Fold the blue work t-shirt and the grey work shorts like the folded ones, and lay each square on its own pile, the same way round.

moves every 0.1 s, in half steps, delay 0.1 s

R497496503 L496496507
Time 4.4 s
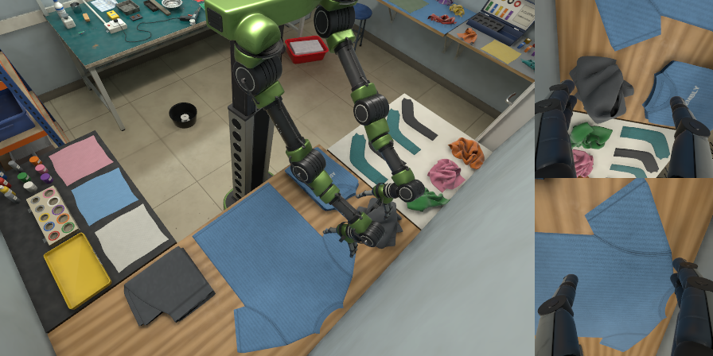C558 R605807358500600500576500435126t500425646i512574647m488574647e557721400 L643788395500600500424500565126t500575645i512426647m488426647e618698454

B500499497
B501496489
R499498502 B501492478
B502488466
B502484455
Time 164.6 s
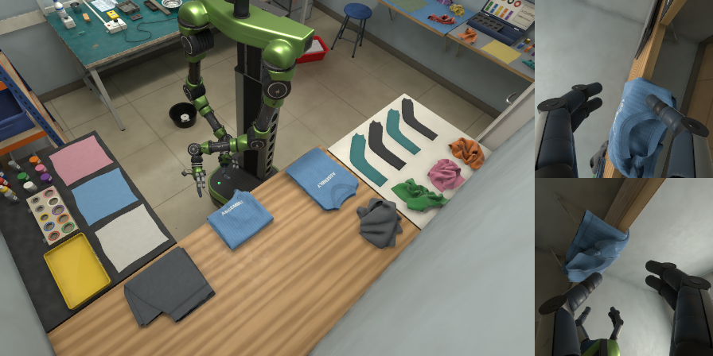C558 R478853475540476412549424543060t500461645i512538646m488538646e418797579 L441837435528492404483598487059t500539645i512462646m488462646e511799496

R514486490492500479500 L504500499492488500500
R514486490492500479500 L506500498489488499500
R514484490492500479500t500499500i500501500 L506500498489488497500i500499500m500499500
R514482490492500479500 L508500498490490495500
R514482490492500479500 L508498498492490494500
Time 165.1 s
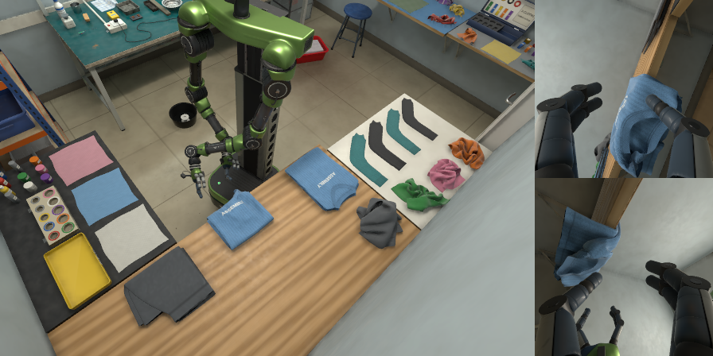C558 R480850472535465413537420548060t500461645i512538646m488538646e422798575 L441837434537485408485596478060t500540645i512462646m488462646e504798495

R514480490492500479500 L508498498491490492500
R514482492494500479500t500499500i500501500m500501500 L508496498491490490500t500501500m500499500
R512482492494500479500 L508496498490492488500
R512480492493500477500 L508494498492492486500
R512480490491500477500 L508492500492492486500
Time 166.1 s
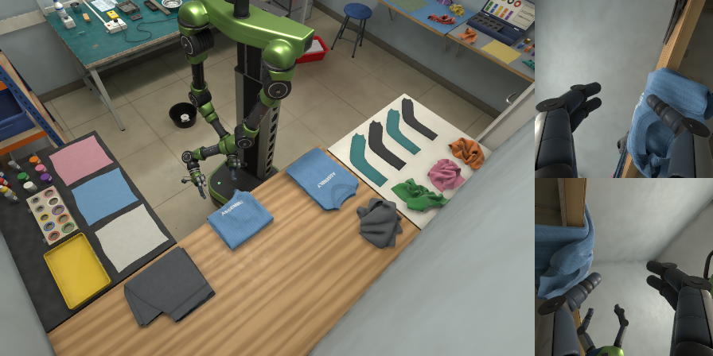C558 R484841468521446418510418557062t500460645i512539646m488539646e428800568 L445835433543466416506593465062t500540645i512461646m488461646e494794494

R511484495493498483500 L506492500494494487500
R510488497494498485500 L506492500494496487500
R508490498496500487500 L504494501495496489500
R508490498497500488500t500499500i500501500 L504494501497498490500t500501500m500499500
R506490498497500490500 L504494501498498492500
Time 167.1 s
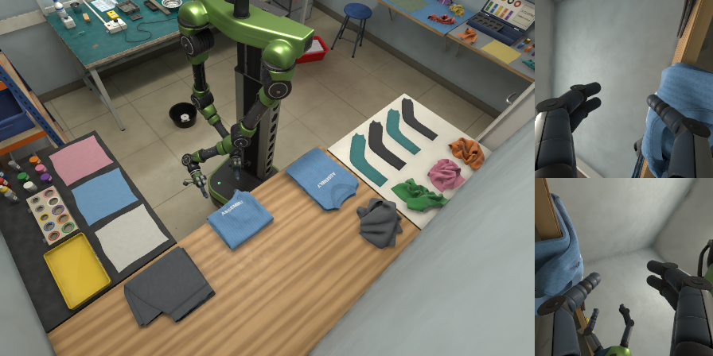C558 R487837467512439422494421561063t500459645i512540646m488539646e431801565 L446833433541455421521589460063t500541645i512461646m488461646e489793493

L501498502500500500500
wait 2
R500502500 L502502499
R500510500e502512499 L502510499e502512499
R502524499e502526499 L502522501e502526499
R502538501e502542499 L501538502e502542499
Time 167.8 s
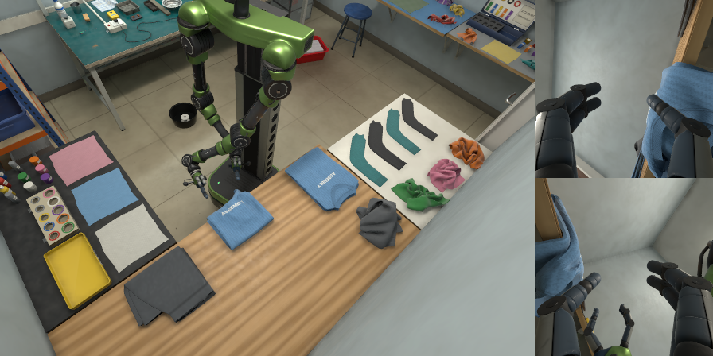C558 R487837467512439422494421561063t500459645i512540646m488539646e431801565 L446833433541454421521589460063t500541645i512461646m488461646e489792492

R502552501e503550497 L501552502e496546499
R501564502e509554493 L500564500e485546498
R501562502e507554494 L502562501e489548499
R502556499e505552496 L502556501e496550499
R502550501e501552498 L502552501e500552500
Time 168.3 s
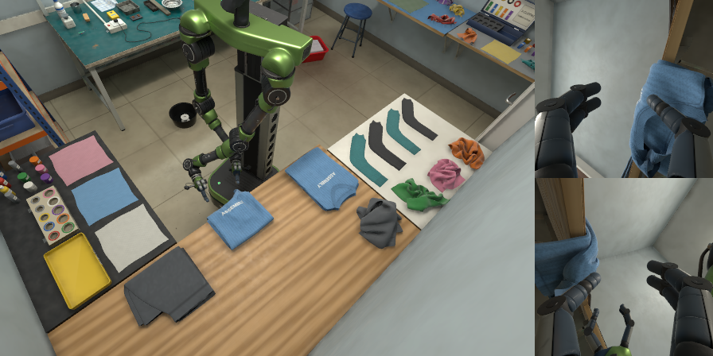C558 R486848467512439422494421561063t500459645i512540646m488539646e432811564 L446844433541454421521589460063t500541645i512461646m488461646e487802492

R502550501e501552498 L502550501e500552500
R502548501e500552500 L502548499e500552500
R500550500e502552499 L500548500e500552500
R502550499e500552500 L500550500e500552500
R500550500e500552500 L501550502e502554499
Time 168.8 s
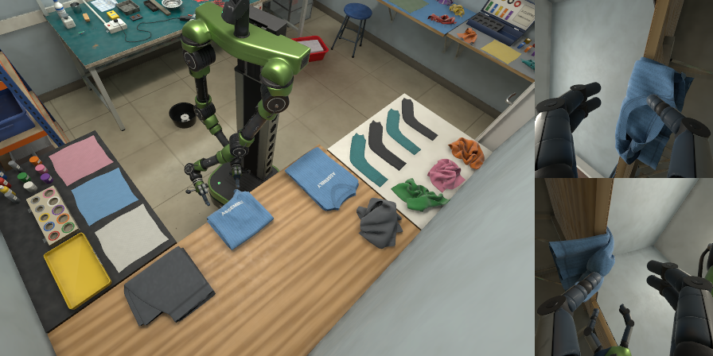C558 R487859467512439422494421561063t500459645i512540646m488539646e432822564 L446855433541454421521589460063t500541645i512461646m488461646e487813492

R502552501e502552499 L502552501e500552500
R501552502e502552499 L502550501e500552500
R502550501e500552500 L502550501e502552499
R502548501e500552500 L500550500e502552499
R502546501e497552503 L501546502e506556500
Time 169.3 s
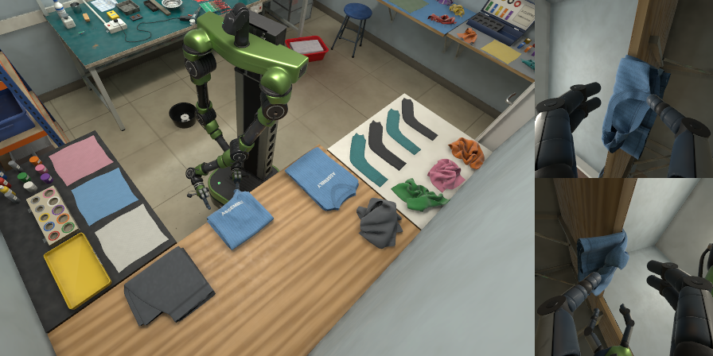C558 R487871467512439422494421561063t500459645i512540646m488539646e432833564 L446866433541454421521589460063t500541645i512461646m488461646e487824492

R501538502e493552506 L500538500e515560502
R500524500e493536506 L502522501e515544502
hold
hold
hold
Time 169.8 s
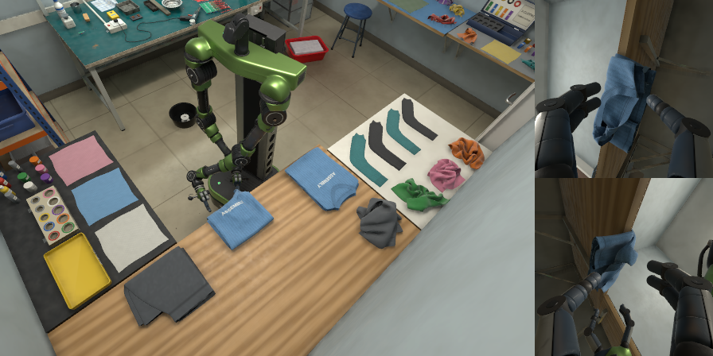C558 R487878467512439422494421561063t500459645i512540646m488539646e431842565 L446874433541455421521589460063t500541645i512461646m488461646e490834493

hold
L500502500
R501502502
Re510490491 Le483480499
Re516480485 Le474464497
Re522472481 Le459448495
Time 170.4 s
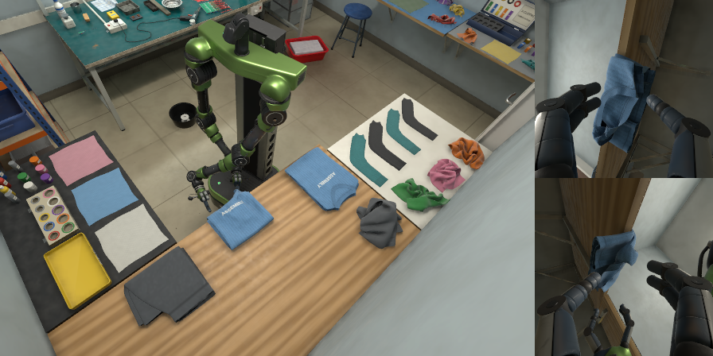C558 R487878467512439422494421561063t500459645i512540646m488539646e431842565 L446874433541454421521589460063t500541645i512461646m488461646e489833492

R502500499e523470479 Le452444493
Re522474481 Le448442494
R500498500 Le452448493
L502498501e467466495
hold
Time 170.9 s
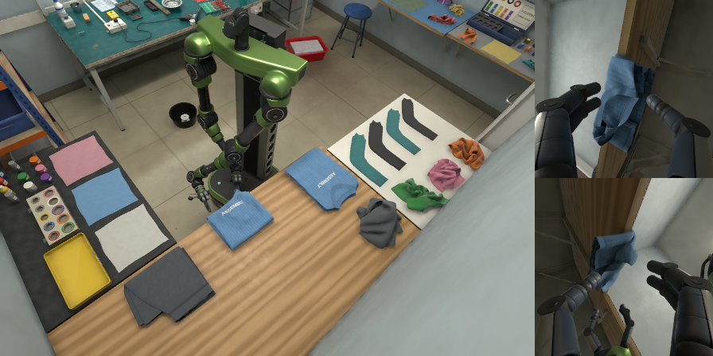C558 R487878467512438422494421561063t500459645i512540646m488539646e435836561 L446874433541454421521589459063t500541645i512461646m488461646e479822491

hold
R502500501
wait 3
R502492499e501492498 L500492500e498492501
R502476499e501478498 L500476500e498476501
R500456500e500460500 L502456499e511468501
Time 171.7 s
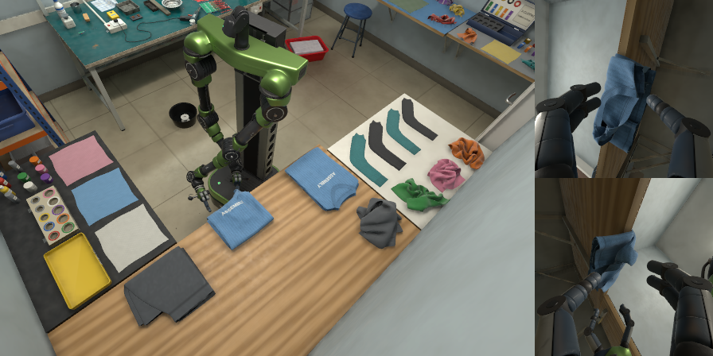C558 R487877467512439422494421561063t500459645i512540646m488539646e436835561 L446873433541454421521589460063t500541645i512461646m488461646e477820491

R501442502e497448503 L502442501e524464504
R501436502e493446506 L504436501e530466504
R502440501500500500500e497446503 L502438501e520458503
R502452501e505448495 L502450501e487440499
R502470501e512460490 L501468502e465436495
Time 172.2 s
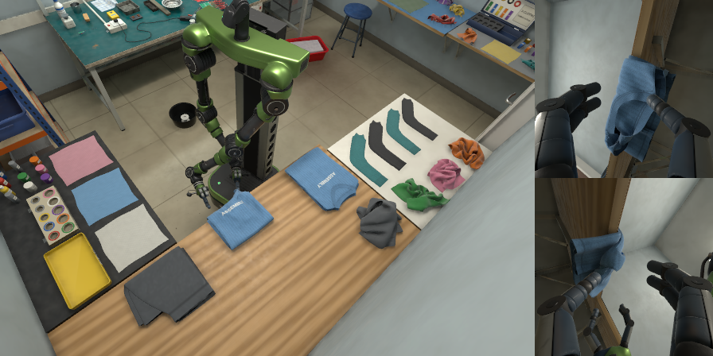C558 R487865467512439422494421561063t500459645i512540646m488539646e435825562 L446861433541455421521589460063t500541645i512461646m488461646e481812492

Le468456497
R500498500
hold
hold
hold
Rt500497500i500503500m500503500 L502500499t500503500i500497500m500497500
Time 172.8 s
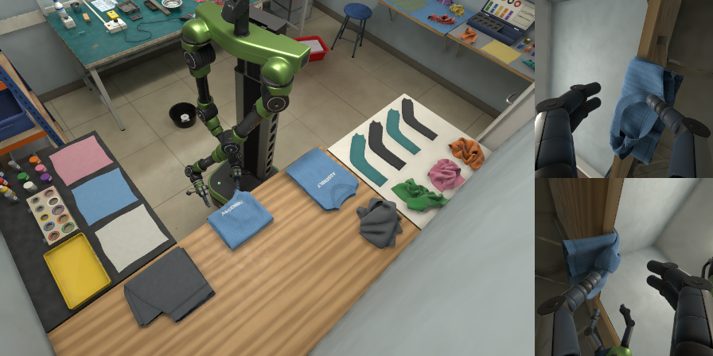C558 R487863467512439422494421561063t500459645i512540646m488539646e436820560 L446859433541454421521589460063t500541645i512461646m488461646e477804491

R499500498499500498500t500496500i500504500m500505500 L501500498502502499500t500504500i500496500m500496500
R497500497501502498500t500495500i500505500m500506500 L501502496501502498500t500505500i500495500m500495500
R494500493503502495500m500504500 L502504493503504497500
R493502490504502493500t500495500i500505500m500505500 L502506491503506495500t500504500i500495500m500495500
R490504486505502490500m500503500 L503508489503506495500
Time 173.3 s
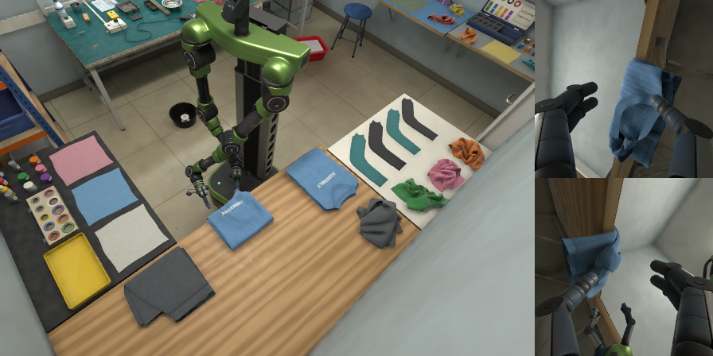C558 R486863466510439421493421561074t500454645i512544646m488545646e436820560 L446859432540455420522589460073t500546645i512456646m488456646e477805491

R491504482507502490500t500495500i500506500m500505500 L502508487504508493500t500505500i500494500m500494500
R488504479509504489500i500504500 L504510484504510493500t500503500i500497500m500497500
R487504477509504487500t500495500i500506500m500506500 L506514484505512490500t500505500i500495500m500495500
R488504474510504485500t500497500i500503500m500503500 L505514482505512490500i500497500
R490504472510504483500t500494500i500506500m500506500 L505514482505512488500t500506500i500494500m500494500
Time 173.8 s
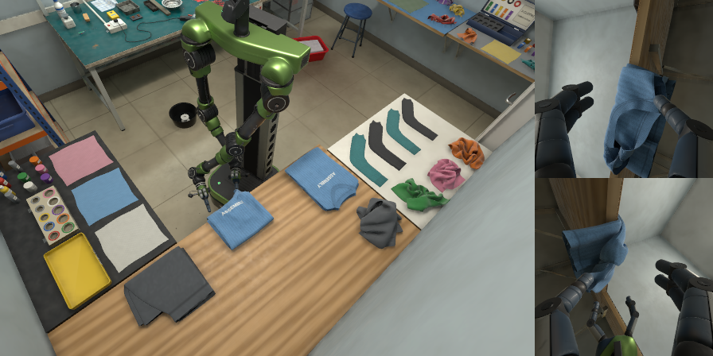C558 R483864462503443418488418556088t500447645i512552646m488552647e437820560 L446862429531455416524589462085t500552645i512449647m488449646e482808491

R492504471512504482500t500497500i500503500m500503500 L507514481505512488500t500503500i500497500m500497500
R494504471512504484500t500494500i500506500m500506500 L507514481505512488500t500506500i500494500m500495500
R496504472512504484500t500497500i500504500m500504500 L509512481505510490500t500503500i500496500
R501502473510504485500t500494500i500506500m500506500 L509510481505510490500t500506500i500494500m500494500
R501502473510504483500t500496500 L511510480504510491500t500503500i500497500m500496500
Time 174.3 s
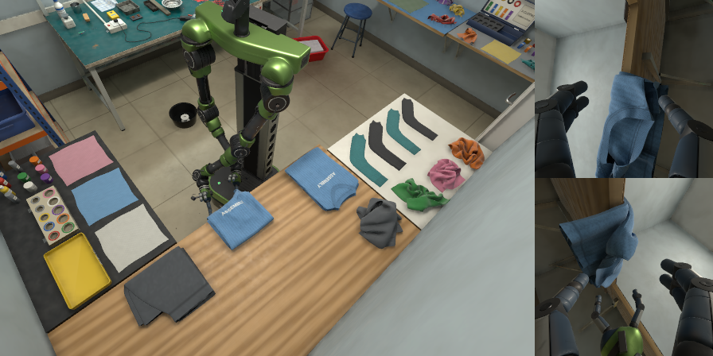C558 R481865455494450414479416550101t500441645i512559647m488559647e438820559 L447865424521457412528588463099t500559645i512442647m488443646e488811490

R505502474512504482500t500494500i500506500m500506500 L512510482504510491500t500506500i500495500m500494500
R505500474512504484500i500504500m500504500 L513510482504510491500t500504500m500496500
R508500477512504484500t500495500i500505500m500505500 L513506482502508493500t500505500i500494500m500495500
R508500477510504485500t500496500i500504500m500504500 L515506479502506493500
R513500480510504483500t500495500i500505500m500505500 L517504479503506495500t500504500i500496500m500496500
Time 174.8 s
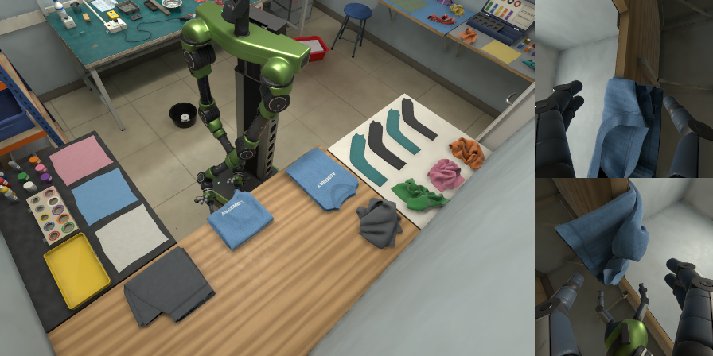C558 R481866449486458410470416544117t500433645i512566647m488566647e439820557 L449867420512458410532587463114t500566645i512435647m488435646e496814490

R515500479510504485500 L519504478
R517498480507504490500t500495500i500505500m500504500 L521502477501504498500
R519498480505502495500m500503500 L520500476
R521498479m500503500 L520500476499502498500
R523498479t500499500 L524500474
